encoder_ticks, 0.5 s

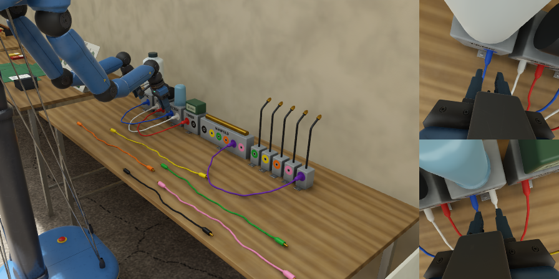R joints -22 28 71 -8 -83 27, 635 -28 106, 31 -2 -95, -9 -100 -1, 28. L joints -1 19 84 -2 -83 6, 631 215 105, 35 3 -94, 9 -100 0, 28. Torso joints 742. Base. Camera -428 -1601 822, 59 69 -43, 76 -65 0
1802,2366,2861,1958,1105,2354,28,2037,2268,3008,2024,1103,2114,28,742,0,0,2048

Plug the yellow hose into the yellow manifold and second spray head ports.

1892,2210,3112,1909,1011,2447,28,1942,2153,3186,1919,1022,2386,28,742,0,0,2048
